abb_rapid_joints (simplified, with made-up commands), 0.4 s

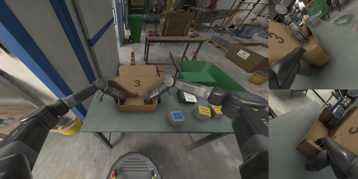R joints 75 38 -91 78 106 -57 -61, 491 -146 22, 1 -11 -99, -2 99 -11, 77, tips 15 3 125, 21 90 126, 4 101 124, -12 92 121, -27 89 109. L joints 58 35 -67 77 99 -62 -62, 487 101 21, -1 -9 -100, -2 100 -9, 4, tips 16 -31 126, 21 -50 124, 4 -50 124, -12 -51 120, -29 -72 109. Torso joints 289. Base. Head 0 45. Camera 88 1 600, 69 0 -73, 0 -100 0
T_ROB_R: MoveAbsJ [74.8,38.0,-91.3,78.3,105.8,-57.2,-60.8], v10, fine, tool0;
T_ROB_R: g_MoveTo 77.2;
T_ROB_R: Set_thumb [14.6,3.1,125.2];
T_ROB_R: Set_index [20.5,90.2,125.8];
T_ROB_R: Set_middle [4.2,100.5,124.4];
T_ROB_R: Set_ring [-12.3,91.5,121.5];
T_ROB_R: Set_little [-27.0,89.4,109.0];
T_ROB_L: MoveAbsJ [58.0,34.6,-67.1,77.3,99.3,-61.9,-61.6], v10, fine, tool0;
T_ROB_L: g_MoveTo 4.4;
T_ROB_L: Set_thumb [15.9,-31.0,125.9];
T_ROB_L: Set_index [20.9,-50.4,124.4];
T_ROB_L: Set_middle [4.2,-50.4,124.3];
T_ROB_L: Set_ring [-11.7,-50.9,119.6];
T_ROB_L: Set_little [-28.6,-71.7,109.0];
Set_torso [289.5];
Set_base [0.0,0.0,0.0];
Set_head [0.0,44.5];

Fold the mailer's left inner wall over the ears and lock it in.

T_ROB_R: MoveAbsJ [75.0,37.2,-92.3,77.8,104.6,-57.5,-59.9], v20, fine, tool0;
T_ROB_R: g_MoveTo 79.0;
T_ROB_R: Set_thumb [14.7,2.1,125.2];
T_ROB_R: Set_index [21.3,91.5,125.8];
T_ROB_R: Set_middle [3.8,98.8,125.4];
T_ROB_R: Set_ring [-12.4,91.3,121.5];
T_ROB_R: Set_little [-27.8,92.8,107.5];
T_ROB_L: MoveAbsJ [56.4,33.0,-67.1,73.8,100.8,-62.0,-63.7], v40, fine, tool0;
T_ROB_L: g_MoveTo 0.0;
T_ROB_L: Set_thumb [14.9,-57.3,116.9];
T_ROB_L: Set_index [20.3,-45.0,122.1];
T_ROB_L: Set_middle [4.5,-47.2,122.5];
T_ROB_L: Set_ring [-11.4,-48.6,118.4];
T_ROB_L: Set_little [-27.5,-72.5,108.9];
Set_torso [288.3];
